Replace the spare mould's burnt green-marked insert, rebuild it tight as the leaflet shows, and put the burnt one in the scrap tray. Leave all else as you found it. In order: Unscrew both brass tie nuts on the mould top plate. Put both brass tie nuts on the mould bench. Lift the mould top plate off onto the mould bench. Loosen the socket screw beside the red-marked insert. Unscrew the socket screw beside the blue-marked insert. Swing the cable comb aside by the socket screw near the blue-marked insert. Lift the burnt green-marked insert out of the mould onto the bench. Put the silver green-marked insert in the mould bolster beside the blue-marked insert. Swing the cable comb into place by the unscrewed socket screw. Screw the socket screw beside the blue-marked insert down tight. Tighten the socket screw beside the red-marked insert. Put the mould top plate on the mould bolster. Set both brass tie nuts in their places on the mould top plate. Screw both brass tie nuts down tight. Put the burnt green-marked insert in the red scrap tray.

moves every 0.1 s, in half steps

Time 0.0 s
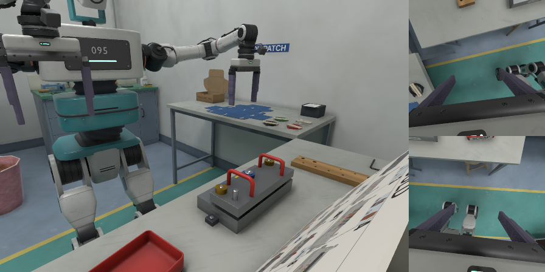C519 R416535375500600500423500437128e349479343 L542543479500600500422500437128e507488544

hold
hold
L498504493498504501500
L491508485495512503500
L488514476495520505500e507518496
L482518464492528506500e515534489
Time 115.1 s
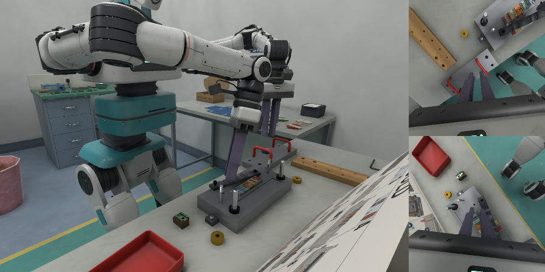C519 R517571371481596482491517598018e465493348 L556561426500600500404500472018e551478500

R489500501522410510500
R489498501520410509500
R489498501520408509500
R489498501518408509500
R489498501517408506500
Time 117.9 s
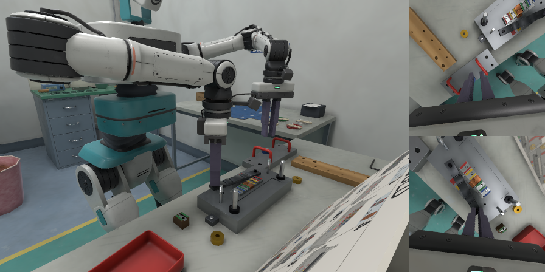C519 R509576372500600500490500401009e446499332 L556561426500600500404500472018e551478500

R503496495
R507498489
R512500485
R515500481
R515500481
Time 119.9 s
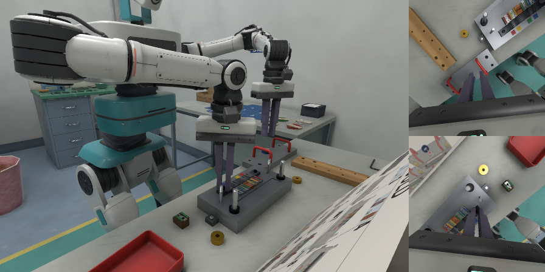C519 R514576367500600500402500518009e447499333 L556561426500600500404500472018e551478500

hold
R500492498
hold
hold
R500496498498516500500
R500500498498536500500
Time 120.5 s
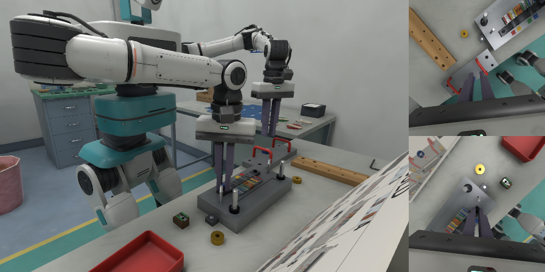C519 R514576367500600500404500528009e447499333 L556561426500600500404500472018e551478500

R500502498500566500500
R500502498500592500500e502496500
R500502498500604502500
R500502498500606502500
R500502498500606500500
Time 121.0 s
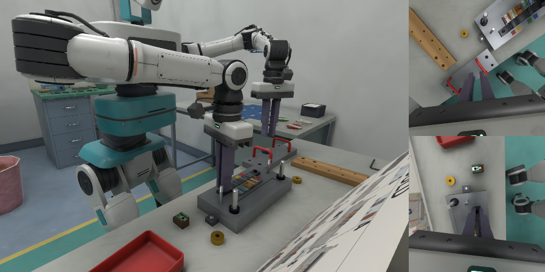C519 R514576367500600500452500588009e447499333 L556561426500600500404500472018e551478500

R500502498498606500500
R500502498500608500500
R500502498500608500500
R500502498498606500500e502492500
R500502498498606500500
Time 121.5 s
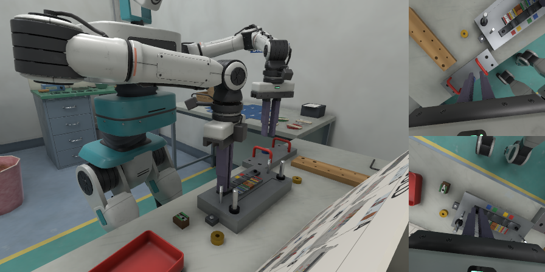C519 R514576366500600500557500582009e447499333 L556561426500600500404500472018e551478500

R500502498500606500500
R500502498500606500500
R500502498500606502500
R500502498500606502500
R500502498500606500500
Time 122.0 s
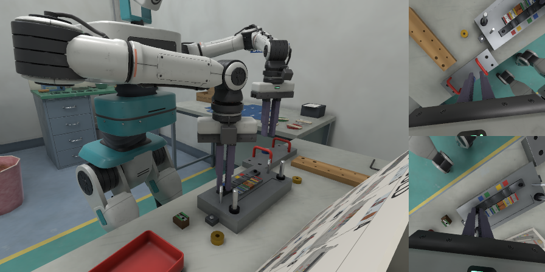C519 R514576366500600500600500495009e447499333 L556561426500600500404500472018e551478500

R500502498498606500500
R500502498500608500500e502494500
R500502498500600500510
R500502498500564500509
R500502498500520500500
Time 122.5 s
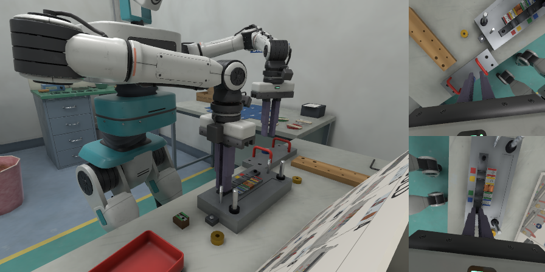C519 R514576366500600500568500427009e447499333 L556561426500600500404500472018e551478500

R500502498500462500500
R500502498498414500500
R500502502498392500500
R500500502500390500500
R500500500500390500500
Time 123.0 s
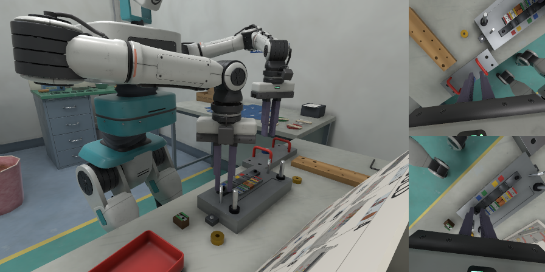C519 R514576366500600500600500500018e447499333 L556561426500600500404500472018e551478500

R500500500500390500500
R500500500500392500500
R500500500500392500500
R500500500500390500500e502490500
R500500500500390500500
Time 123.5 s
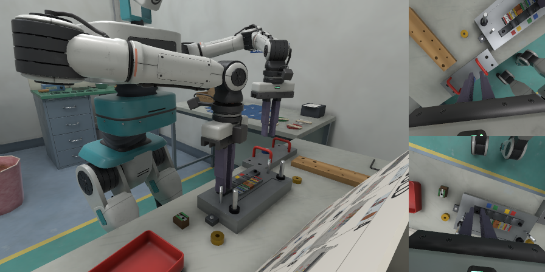C519 R514576366500600500550500586018e447499333 L556561426500600500404500472018e551478500

R500500500500392498500
R500502502500392500500
R500500500500390500500
R500500500500390500500
R500500500500392500500
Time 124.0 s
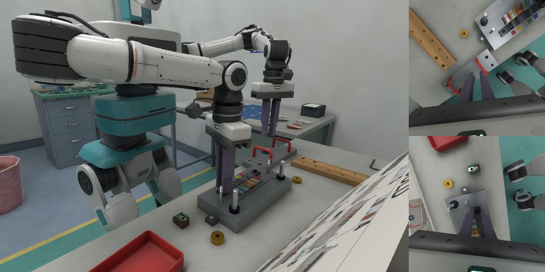C519 R514576366500600500451500587018e447499333 L556561426500600500404500472018e551478500

R500500500500392500500
R500500500500390500500
R500500500500390500500
R500500500500390500500e502492500
R500500500500392500500
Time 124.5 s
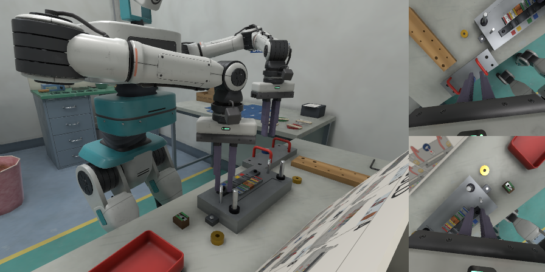C519 R514576366500600500401500513018e447499333 L556561426500600500404500472018e551478500

R500498500500392500500
R500500500500390500500
R500500500500390500500
R500500500500392500500
R500500500500392500500
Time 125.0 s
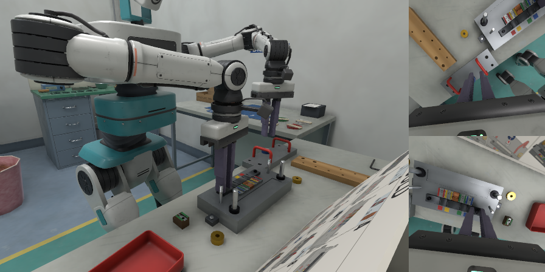C519 R514576366500600500447500415018e447499333 L556561426500600500404500472018e551478500

R500502500500390500500
R500500500500390500500
R500500500500398500482
R500500500500434500500
R500500500500474500500e502492500
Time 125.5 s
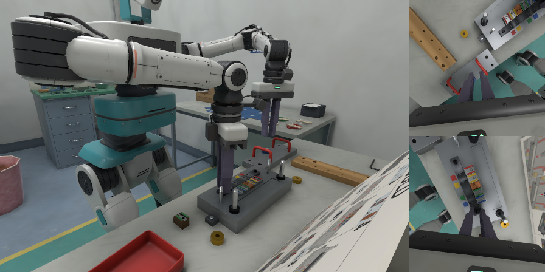C519 R514576366500600500525500403018e447500333 L556561426500600500404500472018e551478500

R500500500500494500500
hold
hold
hold
hold
R500500498498546500500
